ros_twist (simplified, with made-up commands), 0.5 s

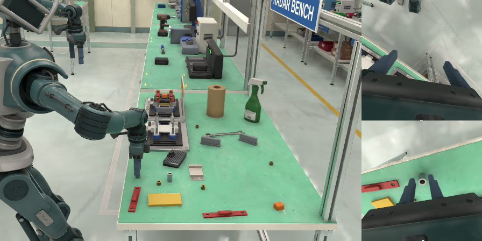R 329 -355 886, 0 0 -100, 53 85 0, 31. L 328 256 1162, 0 0 -100, 0 100 0, 110. Base. Camera -235 -1491 1619, 51 77 -39, 84 -54 3

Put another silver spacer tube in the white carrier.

right_twist: {linear: {x: 0.000, y: -0.001, z: -0.001}, angular: {x: 0.00, y: 0.00, z: 0.00}}
right_gripper: {position: 0.000}
left_twist: {linear: {x: 0.000, y: 0.000, z: 0.000}, angular: {x: 0.00, y: 0.00, z: 0.00}}
left_gripper: {position: 0.110}
cmd_vel: {linear: {x: 0.000, y: 0.000}, angular: {z: 0.000}}
